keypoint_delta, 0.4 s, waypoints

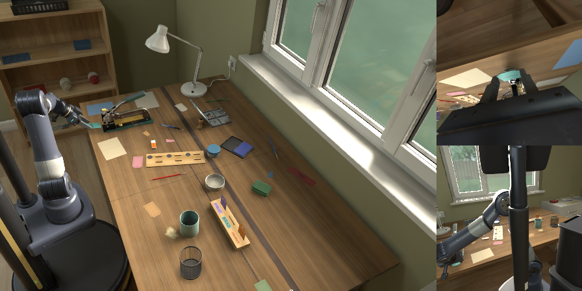R -623 1115 1387, 56 79 26, -44 1 90, 47. Base. Camera 1929, 4 66 75, 100 -5 0

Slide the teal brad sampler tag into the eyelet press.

R504498503491503505500503488 B500500500
